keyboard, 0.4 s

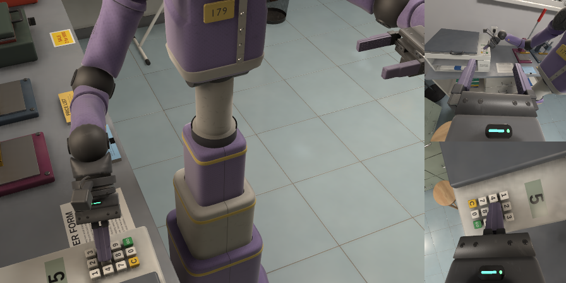R -173 648 453, 15 72 -68, -98 -1 -22, 0. L 252 393 629, -96 7 -26, -26 -1 97, 68. Camera 879, 0 67 74, 100 0 0

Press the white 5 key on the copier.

R> d15 r16 w17
